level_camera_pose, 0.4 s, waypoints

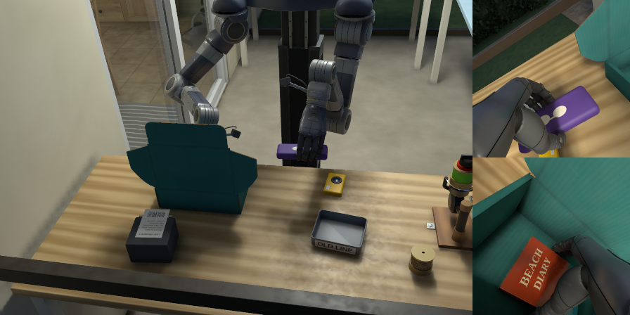R -180 1012 1181, -3 100 1, -20 0 -98, 96, tips 15 -17 121, 21 106 124, 4 110 124, -12 110 120, -28 108 100. L 124 855 1149, -17 99 3, 20 0 98, 51, tips 15 -14 124, 21 -81 126, 4 -80 125, -13 -80 121, -27 -79 109. Camera 1030, -5 60 80, 100 9 0
R455753545497600501480500402096t500500500i500500500m500500500r500500500l500500500 L531714537483599503520500598051t500500500i500500500m500500500r500500500l500500500

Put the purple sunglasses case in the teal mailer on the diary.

R455746545i500504498m500499500 L524714538477597498523508597037t501482497i500509499m501506499r500502500l499501500
